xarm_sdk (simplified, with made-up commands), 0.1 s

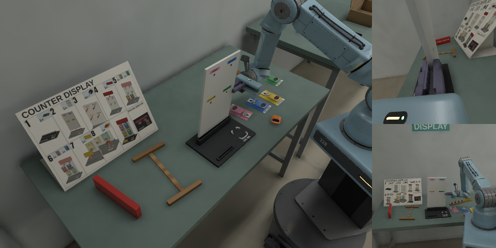R 378 -361 183, 93 37 7, 37 -93 1, 7. Base. Camera 897 359 850, -29 -65 -70, -91 41 0
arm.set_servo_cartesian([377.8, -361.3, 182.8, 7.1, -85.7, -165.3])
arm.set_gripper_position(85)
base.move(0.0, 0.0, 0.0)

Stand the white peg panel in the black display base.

arm.set_servo_cartesian([376.9, -360.9, 177.7, 6.5, -85.1, -164.7])
arm.set_gripper_position(2)
base.move(-0.2, -0.1, 0.0)
